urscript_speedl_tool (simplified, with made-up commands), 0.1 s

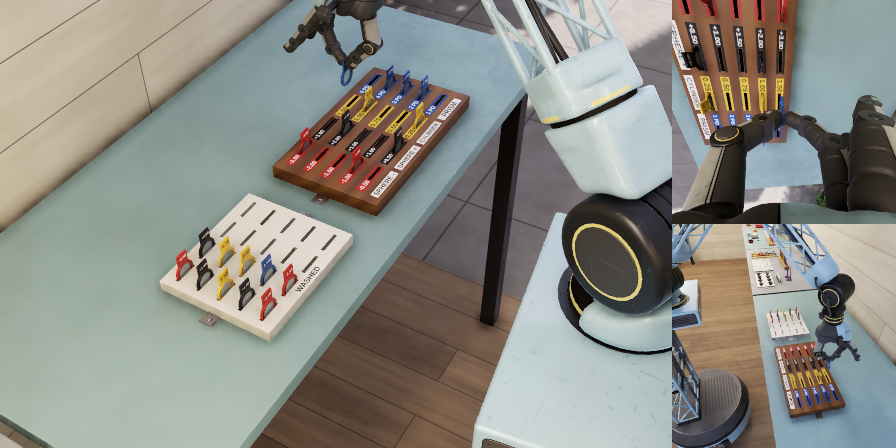R -17 858 1350, -8 100 5, -84 -10 53, 0, tips 0 -13 175, 30 103 174, 0 9 177, -30 98 176. Camera 996, -3 69 73, 100 4 0

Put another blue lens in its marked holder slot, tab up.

speedl(in_tool([-0.208, -0.003, 0.067, 0.00, 0.00, 0.00]), a=5)
rq_move(255)
set_thumb([0.000, 0.000, 0.000])
set_index([0.000, 0.000, 0.000])
set_middle([0.000, 0.000, 0.000])
set_ring([0.000, 0.000, 0.000])
